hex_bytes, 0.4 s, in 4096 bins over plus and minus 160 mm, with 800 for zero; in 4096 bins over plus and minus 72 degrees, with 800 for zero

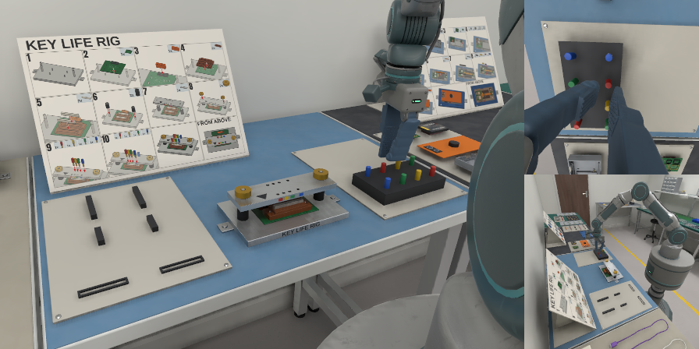R 264 332 763, 0 100 0, -22 0 98, 19. Base. Camera 396, 1 45 89, 100 -2 0

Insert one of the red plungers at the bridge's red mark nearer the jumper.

8047F7850800800800C8F800800800
